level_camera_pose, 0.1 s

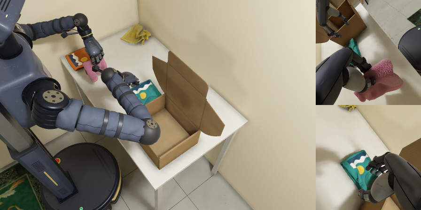R -158 980 813, 0 100 0, 54 0 84, 50, tips 15 14 124, 21 79 125, 4 79 125, -12 80 122, -27 82 109. L -348 975 995, -6 99 8, -58 -11 81, 7, tips 15 -31 124, 21 -53 125, 4 -53 126, -12 -48 122, -28 -49 109. Base. Camera 1933, 0 81 59, 100 0 0
R460745453500600500554500584050t500500500i500500500m500500500r500500500l500500500 L413744499494599508442489581007t500500500i500500500m500500500r500500500l500500500 B500500500

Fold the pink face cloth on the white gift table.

R460745453500600500554500584051t499499501m501500500 L417724496494599509442490581000t501488497i499507497m499503499
